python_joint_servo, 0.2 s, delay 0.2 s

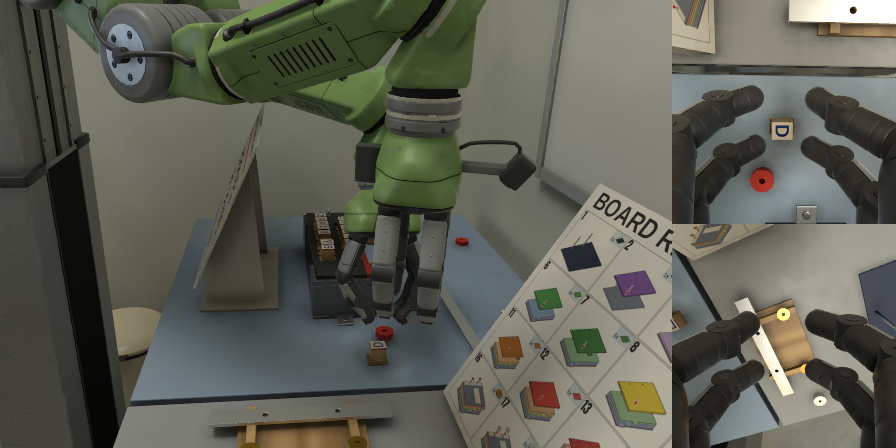R joints 39 -23 70 61 128 137 -161, 378 -442 196, 0 0 -100, -34 -94 0, 28, tips 18 -22 147, 18 21 147, -18 22 147, -18 -22 147. L joints -52 17 29 39 38 -84 73, 388 -279 88, -2 -33 -94, -100 1 1, 25, tips 19 20 146, 18 -21 147, -18 -20 147, -18 20 146. Torso joints 828. Base. Camera 259 -884 434, 11 93 -36, 99 -11 2
right.servo_j([0.685, -0.404, 1.215, 1.070, 2.230, 2.397, -2.815])
right.gripper.move(0.028)
right.move_thumb(0.018, -0.022, 0.147)
right.move_index(0.018, 0.021, 0.147)
right.move_middle(-0.018, 0.022, 0.147)
right.move_ring(-0.018, -0.022, 0.147)
left.servo_j([-0.900, 0.304, 0.514, 0.676, 0.659, -1.471, 1.267])
left.gripper.move(0.025)
left.move_thumb(0.019, 0.020, 0.146)
left.move_index(0.018, -0.021, 0.147)
left.move_middle(-0.018, -0.020, 0.147)
left.move_ring(-0.018, 0.020, 0.146)
torso.move(0.828)
base.move(0.000, 0.000, 0.000)

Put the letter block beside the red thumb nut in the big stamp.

right.servo_j([0.686, -0.404, 1.215, 1.069, 2.230, 2.397, -2.815])
right.move_thumb(0.018, -0.022, 0.146)
right.move_index(0.018, 0.022, 0.147)
right.move_ring(-0.018, -0.022, 0.146)
left.servo_j([-0.895, 0.319, 0.423, 0.658, 0.622, -1.297, 1.169])
left.move_index(0.018, -0.020, 0.147)
